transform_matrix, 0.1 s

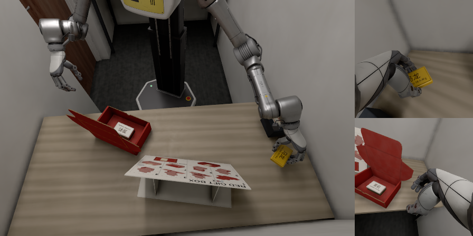R 542 -160 230, -2 34 -94, 100 5 -1, 49, tips 13 18 134, 25 84 136, 6 83 135, -11 84 131. L 467 816 116, 26 -8 -96, -33 -95 -1, 53, tips 13 -17 134, 25 -86 135, 7 -86 135, -11 -87 131. Base. Camera 870 497 899, -44 -19 -88, -39 92 -1
right matrix: -0.041 0.999 -0.024 0.542 0.939 0.047 0.341 -0.160 0.342 -0.009 -0.940 0.230; gripper: 0.049; thumb: 0.013 0.018 0.134; index: 0.025 0.084 0.136; middle: 0.006 0.083 0.135; ring: -0.011 0.084 0.131
left matrix: 0.909 -0.326 0.260 0.467 -0.316 -0.945 -0.080 0.816 0.272 -0.010 -0.962 0.116; gripper: 0.053; thumb: 0.013 -0.017 0.134; index: 0.025 -0.086 0.135; middle: 0.007 -0.086 0.135; ring: -0.011 -0.087 0.131
base: 0.000 0.000 0.000

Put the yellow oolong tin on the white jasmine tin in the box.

right matrix: -0.041 0.999 -0.023 0.542 0.939 0.046 0.342 -0.160 0.343 -0.008 -0.939 0.230; index: 0.024 0.084 0.136
left matrix: 0.801 -0.551 0.233 0.466 -0.532 -0.834 -0.143 0.751 0.273 -0.009 -0.962 0.137; gripper: 0.038; thumb: 0.014 -0.034 0.131; index: 0.025 -0.077 0.134; middle: 0.006 -0.080 0.134; ring: -0.011 -0.085 0.131
